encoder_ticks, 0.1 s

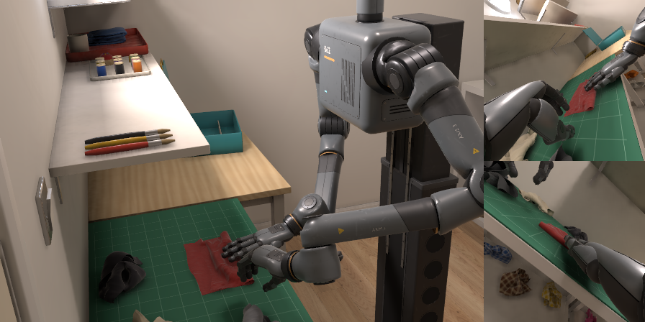R joints -14 16 -58 82 -78 -49 103, 364 -5 744, 39 0 -92, 92 1 39, 28, tips 58 103 74, 33 143 97, 6 153 101, -22 144 97. L joints -15 50 -15 112 105 -39 -74, 423 196 854, 23 -41 -88, -44 76 -47, 30, tips 17 -24 124, 26 -70 125, 6 -70 124, -15 -70 121. Torso joints 757. Base. Camera 732 1206 1581, -25 -89 -38, -95 29 -6
1885,2229,1388,2981,1162,1494,3225,28,58,103,74,33,143,97,6,153,101,-22,144,97,1880,2617,1877,3318,3241,1603,1203,30,17,-24,124,26,-70,125,6,-70,124,-15,-70,121,757,0,0,2048

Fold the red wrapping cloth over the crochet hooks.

1885,2227,1391,2987,1169,1496,3214,28,58,103,74,33,142,97,6,153,101,-22,143,97,1880,2617,1877,3318,3241,1603,1203,30,17,-25,124,25,-70,125,6,-69,125,-14,-70,121,757,0,0,2048
